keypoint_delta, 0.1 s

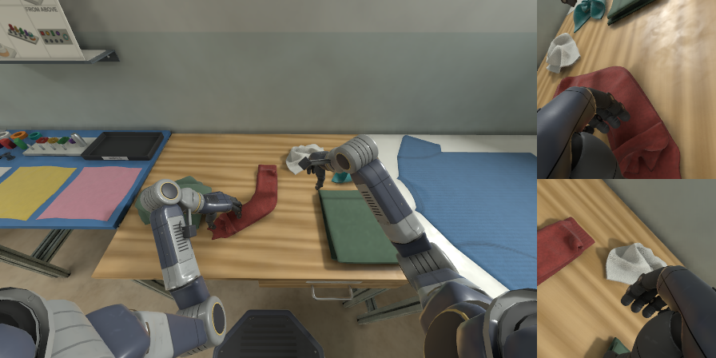R 154 485 425, 0 100 0, -18 -1 98, 55, tips 15 12 124, 21 82 125, 4 82 125, -13 82 122, -28 84 109. L -142 572 315, 3 100 2, -87 4 -49, 72, tips 15 -3 124, 21 -90 125, 4 -90 125, -13 -91 122, -28 -92 108. Base. Head 0 49. Camera 727, 0 75 66, 100 0 0

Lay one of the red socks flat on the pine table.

R513499469506498498497500496t500500500i500500500m500500500r499500500l500500500 L500505500497501497505500502t500500500i500500500m500500500r500500500l500500500 B500500500 E500500
